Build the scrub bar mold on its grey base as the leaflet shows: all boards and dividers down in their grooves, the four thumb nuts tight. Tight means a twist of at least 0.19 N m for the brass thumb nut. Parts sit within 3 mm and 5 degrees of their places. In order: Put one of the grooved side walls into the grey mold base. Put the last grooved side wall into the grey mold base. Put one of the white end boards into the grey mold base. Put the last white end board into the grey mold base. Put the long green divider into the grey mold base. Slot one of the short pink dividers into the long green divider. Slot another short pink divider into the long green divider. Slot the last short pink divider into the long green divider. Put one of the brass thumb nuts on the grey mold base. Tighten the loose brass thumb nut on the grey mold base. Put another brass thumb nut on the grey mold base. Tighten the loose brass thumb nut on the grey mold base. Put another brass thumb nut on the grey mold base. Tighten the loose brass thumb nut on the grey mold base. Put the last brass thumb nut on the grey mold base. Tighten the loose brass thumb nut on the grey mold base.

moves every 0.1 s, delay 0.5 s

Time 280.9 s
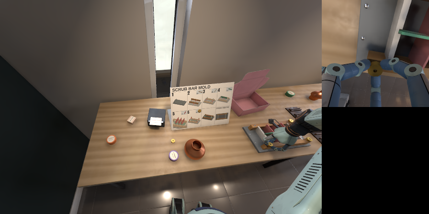C550 R661670322500600500595500468020t500482646i515509645m485509645e608550281 E508550

R499499500499554500500t500507497i492495496m506493496
R499499500499554500500t500502499i497498499m502498499
R499500500500545500500t500499500i501501500m499501500
R499500500500507500500t500497500i503502500m497502500
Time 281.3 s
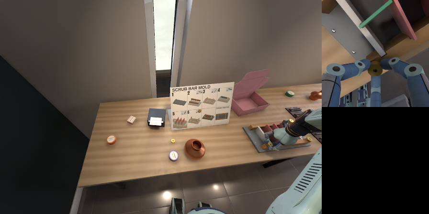C550 R661670322500600500541500409020t500482646i516509645m485509645e608550281 E508550

R500500500500468500500t500496500i504503500m495502500
R500500500500450500500t500491500i508505500m492504501
R500500500500446500500m493504501
R500500500500446500500i505503501m495503501
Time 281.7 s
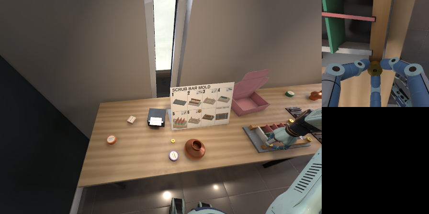C550 R661670322500600500461500408020t500481646i516509646m485509645e608550281 E508550

R500500500500446500500m497501501
R500500500500447500500
R500500500500447500500
R500500500500446501500
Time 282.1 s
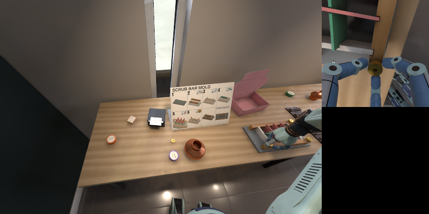C550 R661670322500600500487500401031t500476646i521512646m480512645e608550281 E508550

R500500500500446501500
R500500500500445500500
R500500500500446500500
R500500500500447501500
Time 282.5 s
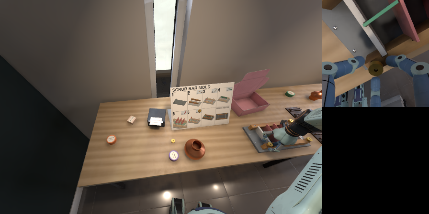C550 R661670322500600500564500423042t500470646i526515647m475514647e608550282 E508550

R500500500500446501500
R500500500500447500500
R500500500500447500500
R500500501500446500500m501503500
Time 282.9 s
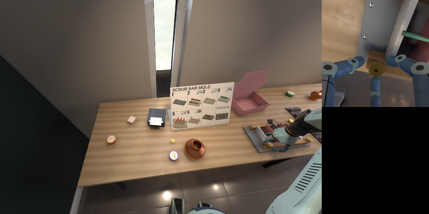C550 R661670322500600500600500495043t500470646i526515647m475514647e608550282 E508550

R500500501500445500500
R500500500500446500500
R500500499500446501500
R500500500500446501500
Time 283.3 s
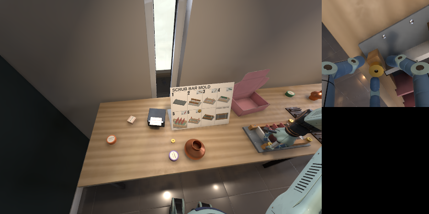C550 R661670321500600500572500569043t500470646i526515647m473512647e608550282 E508550

R500500500500446500500
R500500500500446500500
R500500500500446500500
R500500500500447500500
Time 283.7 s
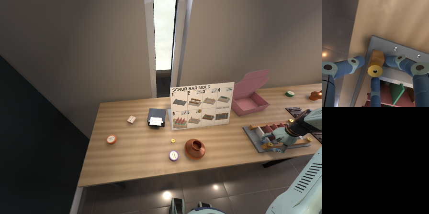C550 R661670322501600500498500600043t500470646i526515647m475515647e608550281 E508550

R500500500500446500500t500505501i495497500m505497500
R500500500500446500500t500511501i489494500m511494500
R500500500500450500500t500512500i489494500m511494500
R500500500500469500500t500510500m508495500
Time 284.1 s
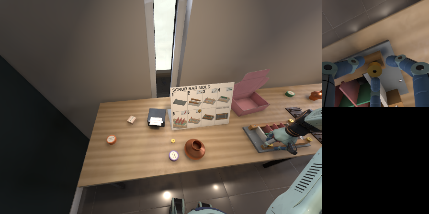C550 R661670322500600500425500566043t500470646i526515647m474515647e608550281 E508550

R500500500500489500500t500504498i495497497m506497497
Rt500506496i493495495m510496494
Rt500507496i492495495m511496494
R500500500500504500500t500511496i490493495m511494495
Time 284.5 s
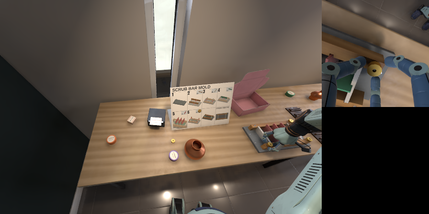C550 R661670322500600500400500491033t500475647i521512647m479513647e608550281 E508550

R500499500500522500500i489492495
R500499500500542500500t500512495i488492494m512492494
R499500500500551500500t500513494i486492493m513491493
R499500499500552500500i485491492m513490493
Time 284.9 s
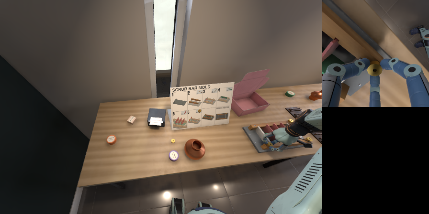C550 R661670322500600500407500463021t500481647i515509646m484508646e608550281 E508550

R500500499500554500500t500514493m514489492
R500500499500554500500t500515493i485490491m516489491
R500500500500553500500t500516492i484489490m517488490
R500499499500552500500i483488489m518488489
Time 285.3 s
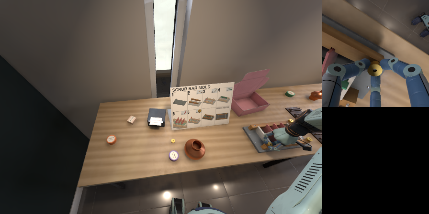C550 R661670322500600500400500496019t500482647i515509646m485509646e608550281 E508550

R500499499500553500500t500517492i482487489m519487489
R500500499500553500500t500518491i481486487m520486487
R499499499500553500500
R499499499500552500500
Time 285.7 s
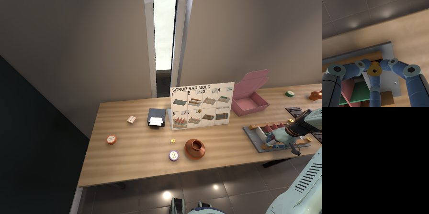C550 R661670322500600500428500570019t500482646i514509646m484509646e608550281 E508550

R499499499500552500500
R499499499500552500500
R499499499500553501500i481485487m520484487
R499499499500550501500
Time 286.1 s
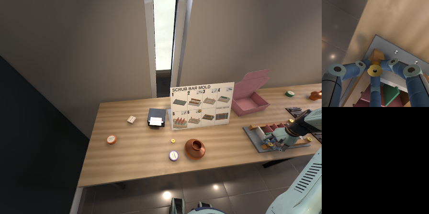C550 R661670322500600500501500600019t500483646i514509646m485509646e608550281 E508550

R499499499500531500500
R499499499500510500500
hold
hold
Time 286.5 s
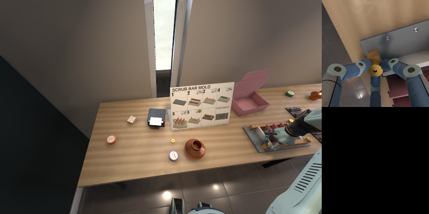C550 R661670322501600500572499570018t500483646i514510646m485509646e608550281 E508550

Rm518484487
R498499499500504500500
R498499499500512500500
R498499499500517500500
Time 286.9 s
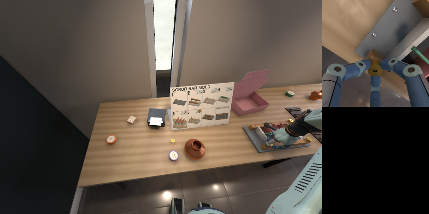C550 R661670322500600500596500528018t500483646i514509646m485509646e608550281 E508550

R498499499499519500500
R498499499499519500500
R498499499500519500500
R498499499500520500500
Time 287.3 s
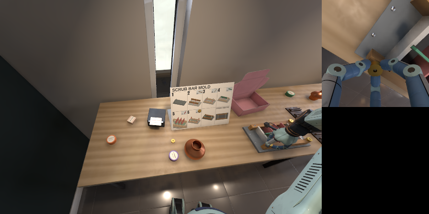C550 R661670322500600500597500523018t500483646i514509646m485509646e608550281 E508550

R498499499500519500500m518483488
R498499499500519501500
R498499499500519501500
R498499500500519500500m516482488
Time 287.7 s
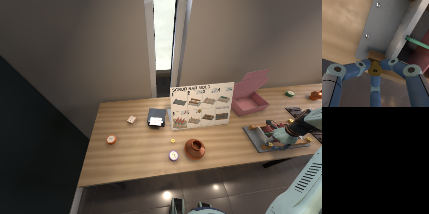C550 R661670322500600500600499495018t500483646i514509646m485509646e608550281 E508550

R498499500500519500500
R498499500500519500500
R498499500500519500500
R498499500500520500500
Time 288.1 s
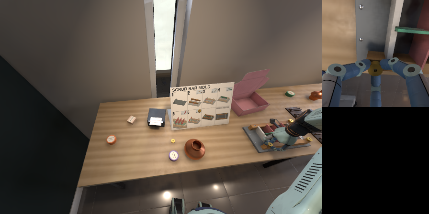C550 R661670322500600500594500465018t500483646i515509646m486509646e608550281 E508550

R498499500500520500500
R499499500500519500500
R499499500500519500500t501518491i478489487m514480488
R499499501500520500500
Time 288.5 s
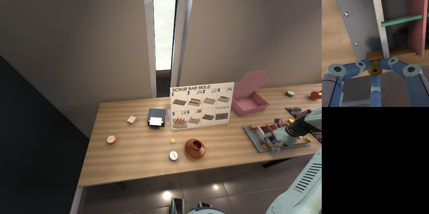C550 R661670322500600500580500440018t500482646i515508646m486509646e608550281 E508550

R499499501500520500500
R499499501500519500500
R499499501500519500500t501519491i476491487m513479488
R500500500500517500500t501519490m514483488
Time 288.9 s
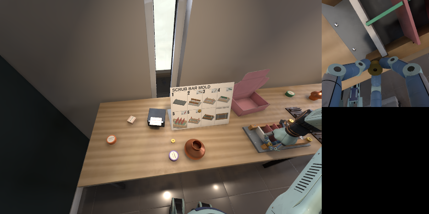C550 R661670321500600500558500419019t500482647i517507646m487509646e608550281 E508550

R501500500500512500500t501518491i474492486m515489490
R501500500500508500500
R500500500500500500500t501518491i473494486m515489491
Rt501518491i472494486
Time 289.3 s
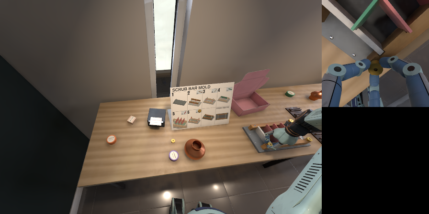C550 R661670322500600500532500405018t500483646i518506647m485503646e608550281 E508550

Rt501517490m514489490
Rt502517491i472494485m515489490
Rt502517491
Rt502516492i473493486m514490491
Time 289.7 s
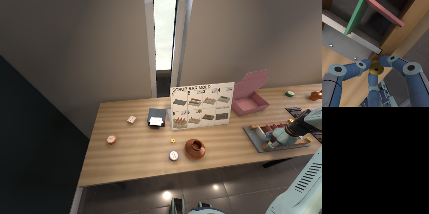C550 R661670322500600500518500402018t500483646i519505647m486503645e608550282 E508550

Rt501508496i487496494m507495496
Rt500499500i500500501m499500500
Rt500498500i502501500m498501500
Rt500496500i503503500m496502500
Rt500489499i508508499m489507500
Rt500488499i508509499m490508500
Rt500493500i505508500m493507501
Ri500503500
Rm500502500
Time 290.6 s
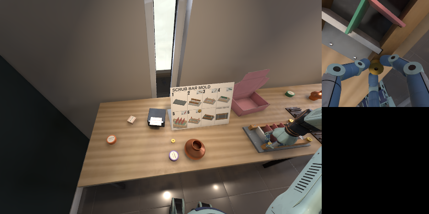C550 R661670322500600500520500402023t500481647i521506647m484505646e608550282 E508550

Ri498500500m500502500
hold
Ri499500500
hold
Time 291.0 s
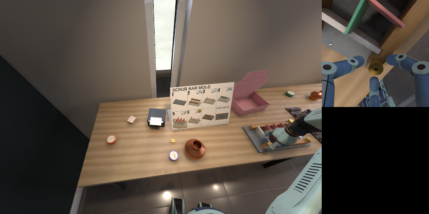C550 R661670322500600500520500402044t500470646i528515646m474513646e608550282 E508550

R500493500
R500483500t500498500i501501500m498501500
R500469500500492500500i502501500
R498458500500480500500t500498500m498501500
R487459501500470500500
R469471502500464500500
R457484504499465501500
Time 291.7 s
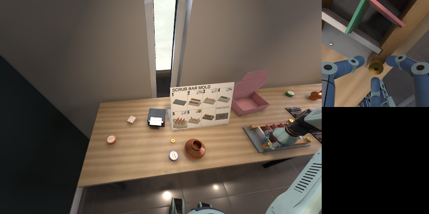C550 R660669322500600500520500402043t500470646i526515646m474515647e608549281 E508550

R451493505499469501500
R449498505500471501500
R450500504500471501500
R450500504500470501500
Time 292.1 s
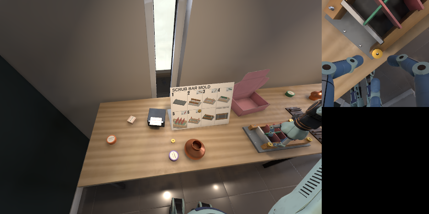C550 R658653322500600500545500411048t500468646i527516646m472516647e602540277 E508550

R449500505500470501500
R449500505500470500500
R450500505500470500500
R449500505500469501500
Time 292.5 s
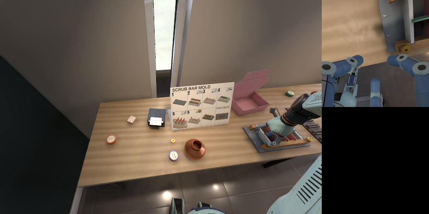C550 R637649324500600500583500444048t500468646i528516646m472516647e590530276 E508550

R450500505500470501500
R449500505500469501500
R449501505499469501500
R450500505500470501500
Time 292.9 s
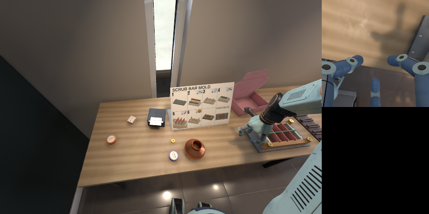C550 R615649326501600500599499487048t500468646i528516646m472516647e578525275 E508550

R450500505500470501500
R449500505500469501500
R450500505500470501500
R450500505500470501500
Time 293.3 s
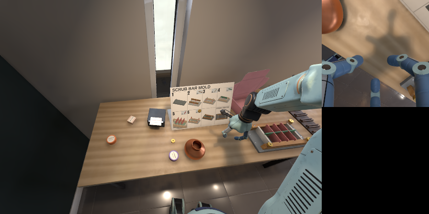C550 R590649328501600500592499540048t500468646i528516646m472516647e566521274 E508550

R449500505500469501500
R449500505499470501500
R450500505499471501500
R450503505500470501500
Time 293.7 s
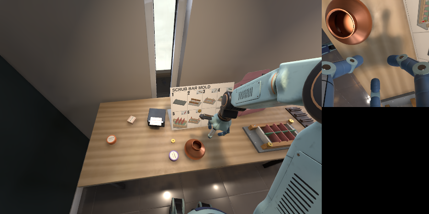C550 R570649330501600500568499573048t500468646i528516646m472516647e560520274 E508550

R451507505500469501500
R456518504500465501500
R465531504500459501500
R479542503500459501500
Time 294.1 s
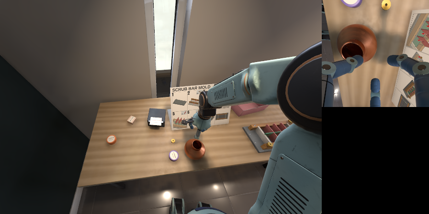C550 R547649332501600500527500596048t500468646i528516646m472516647e552521275 E508550

R492548501500464501500
R499543500500476501500
R501533500500489501500
R501520500
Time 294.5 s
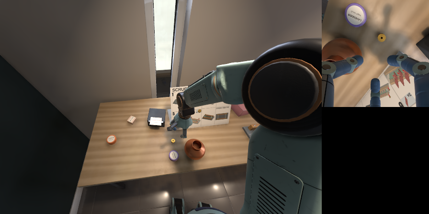C550 R526653334501600500478500598048t500468646i528516646m472516647e543524280 E508550

R500508500501500500500
hold
hold
hold
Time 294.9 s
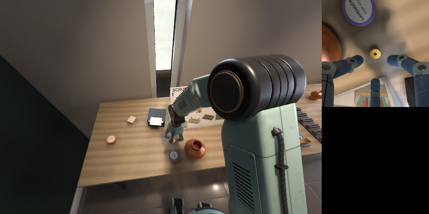C550 R520672335500600499433501574048t500468646i528516646m472516647e537535291 E508550

R501501499
R500503499
R500505498
R500506498
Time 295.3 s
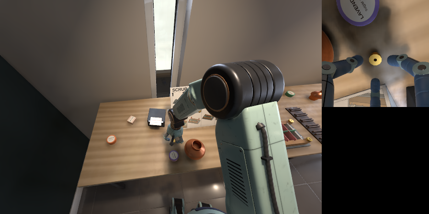C550 R520677335500600500431500572048t500468646i528516646m472516647e536539294 E508550

R500505498
R500505498
R500505499
R500505500
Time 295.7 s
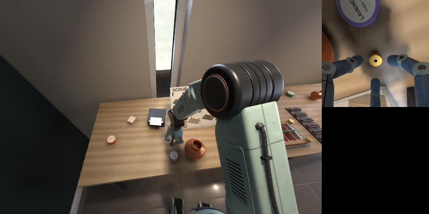C550 R520678335500600500431500572048t500468646i528516646m472516647e536539294 E508550

R500505500
R500505500
R500505500
R500505500
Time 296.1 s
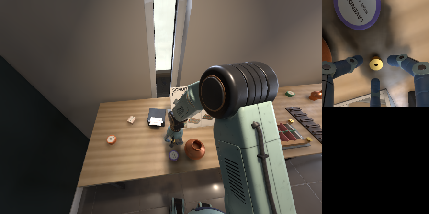C550 R520680334500600500431500572048t500468646i528516646m472516647e536540295 E508550

R500506500
R500506500
R500500500
hold
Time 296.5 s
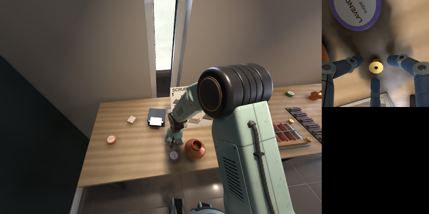C550 R520683334500600500431500572048t500468646i528516646m472516647e535542297 E508550

hold
hold
hold
hold
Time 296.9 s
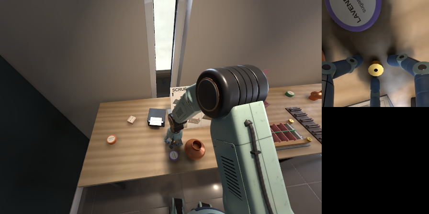C550 R520684334500600500431500572048t500468646i528516646m472516646e535543298 E508550

Rt500501500m501500500
Rt500511500i490495500m510495500
R500499500t500511500
Rt500512500i490494500m510494500
Rt500508500i493495500m507495500
Rt500503499i496497498m505497498
Rt500505497i492495496m508495496
Rt500507496i490494495m509495495
Rt500506498i492496497m506497497
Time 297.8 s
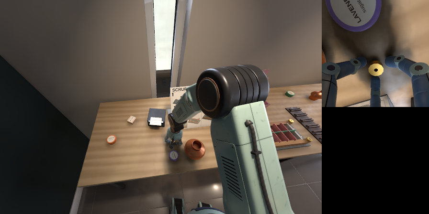C550 R520684334500600500431500572033t500476646i522513647m478513647e535543297 E508550

R500498500t500505498
R500488500
R500476500500499500500
R500463499500495500500
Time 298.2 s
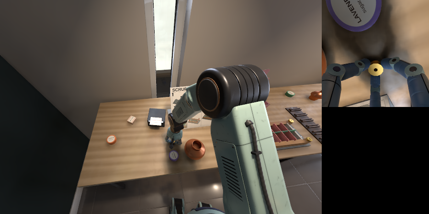C550 R520684334500600500431500572021t500482646i517509646m484509646e535543297 E508550

R502453501500491500500
R512456509499487500500i492495496m507497497
R524466518499484500500t500506497i491494495m508496496
R534481527499485500500t500507497i490493495m509495496
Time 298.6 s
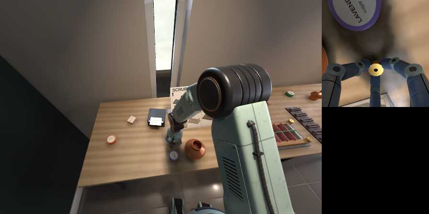C550 R520682334500600500431500572020t500482646i517510646m484509646e535541296 E508550

R540494530500487500500t500508496i489493494m510495495
R544500528500487500500
R547501524500487499500t500508497
R549501518500488499500
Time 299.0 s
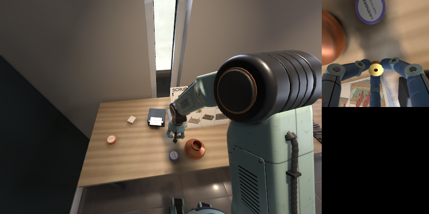C550 R523664335500600500422500563020t500482646i517510646m484509646e540530287 E508550

R551501512500488499500
R552500508501488500500
R552500504501488500500
R553499502500488499500
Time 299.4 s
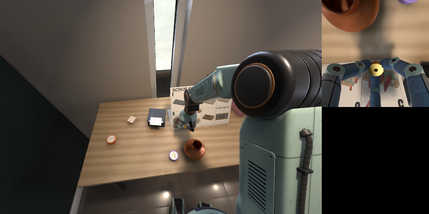C550 R539659347499600500410500545020t500483645i517509646m485508645e548531289 E508550

R552499501500488499500
R552499502500488499500
R552499501500488499500
R552499501500488500500
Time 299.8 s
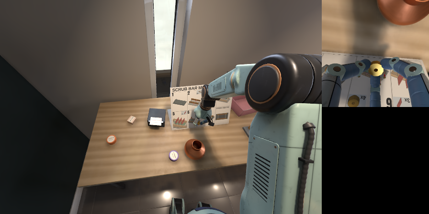C550 R562659353499600500404500527020t500483646i517509646m485508645e558534292 E508550

R553499502500488500500
R553499502500488499500m509496496
R553498502500488499500
R552499501500488499500
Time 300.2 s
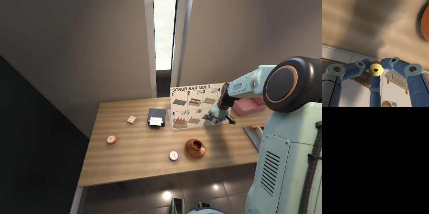C550 R585659354500600500400500509020t500483646i517509646m485508645e569537292 E508550

R552499501500488500500t500506497i490494495m507497497
R552499502501488500500t500507496i489494494m508496496
R552499502501489499500t500506497i490494495m507496497
R552500502500489499500t500507497i489494494m508496496
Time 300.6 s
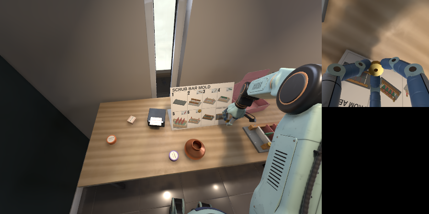C550 R609658355500600499401500490020t500483646i517509646m485508645e580541293 E508550

R549502502500489499500t500506497i491494495m507497497
R536509501500490500500t500505498i492495496m506498498
R522514500500491500500t500506497i491494495m507497497
R510511500t500505498i492495496m506497497
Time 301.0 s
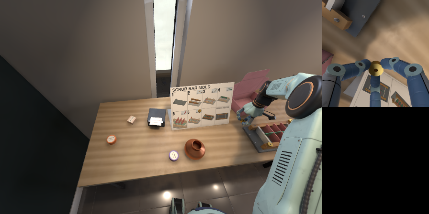C550 R632658356499600500404499471020t500483646i517509646m485509646e591549294 E508550

R503504500501498499500i492496496
hold
Rm505498498
hold
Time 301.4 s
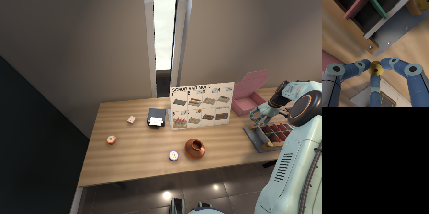C550 R652659356499600499410499456020t500482646i517509646m485509646e602561295 E508550

R500502500500499500500
R501504500500498500500
R502505500500497500500
R502505499500497500500
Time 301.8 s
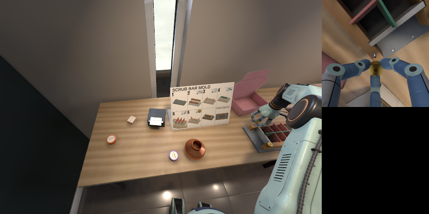C550 R655662356500600500413500451020t500482646i517509646m484508646e604564295 E508550

R502505499500497500500
R502505499500496500500
R502505499500497500500
R502505499500498500500
